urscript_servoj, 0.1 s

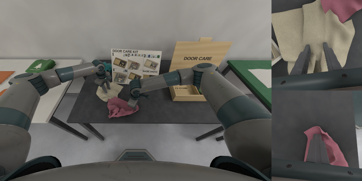R joints 75 16 -105 107 -112 75 -149, 479 10 14, 3 3 -100, -91 42 -2, 0. L joints 70 37 -89 82 -104 77 -68, 654 251 14, 0 -1 -100, -91 42 0, 36. Torso joints 764. Base. Head 0 52. Camera 124 2 683, 62 0 -79, 0 -100 0
servoj([1.3028, 0.2788, -1.8325, 1.8717, -1.9622, 1.3060, -2.6029]) # right
rq_move(255) # right
servoj([1.2186, 0.6448, -1.5503, 1.4393, -1.8168, 1.3400, -1.1863]) # left
rq_move(183) # left
set_torso([0.764])
set_base([0.000, 0.000, 0.0000])
set_head([0.0001, 0.9059])

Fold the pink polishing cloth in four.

servoj([1.2780, 0.2874, -1.8609, 1.8512, -1.9543, 1.3100, -2.6162]) # right
servoj([1.2048, 0.6415, -1.5607, 1.4162, -1.8350, 1.3238, -1.2036]) # left
set_torso([0.761])
set_base([0.000, 0.000, -0.0004])
